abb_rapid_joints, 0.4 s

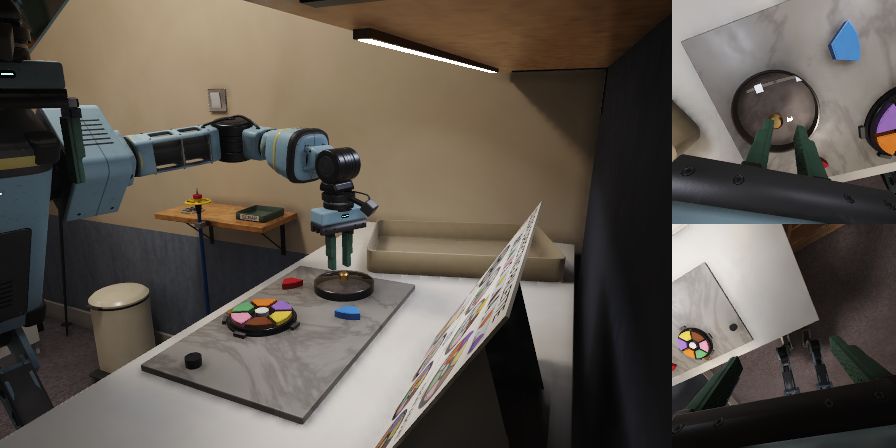R joints 154 5 -89 76 -59 101 -106, 464 27 1119, 0 0 -100, 0 -100 0, 110. L joints -11 99 34 87 97 -82 -15, 445 595 858, 1 0 -100, -30 -95 0, 27. Torso joints 342. Base. Camera 1040 -140 1200, -61 75 -26, 78 63 -1
T_ROB_R: MoveAbsJ [154.3,5.3,-89.5,76.1,-58.8,100.7,-106.1], vmax, fine, tool0;
T_ROB_R: g_MoveTo 110.0;
T_ROB_L: MoveAbsJ [-11.0,98.6,34.4,87.5,96.9,-81.5,-15.2], vmax, fine, tool0;
T_ROB_L: g_MoveTo 26.6;
Set_torso [342.2];
Set_base [0.0,0.0,0.0];

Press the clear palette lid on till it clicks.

T_ROB_L: MoveAbsJ [-12.0,99.4,34.0,84.8,97.6,-80.4,-17.4], vmax, fine, tool0;
Set_base [-0.3,0.1,0.0];
